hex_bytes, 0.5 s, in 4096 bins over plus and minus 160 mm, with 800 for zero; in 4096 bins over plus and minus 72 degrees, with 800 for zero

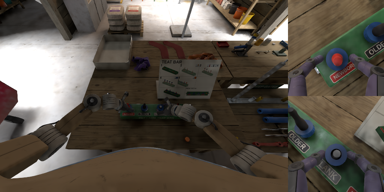R 115 657 331, -40 77 50, 78 -1 62, 44, tips 0 -30 146, 0 31 146. L -110 658 334, 23 91 35, 85 -2 -53, 56, tips 0 37 146, 0 -35 146. Base. Head 0 57. Camera 738, 0 84 54, 100 0 0

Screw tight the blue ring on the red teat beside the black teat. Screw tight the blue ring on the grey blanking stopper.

80F82282487354168F8448007A480180085080181B81780E8A65C156086380085680D80078180D800800800800800
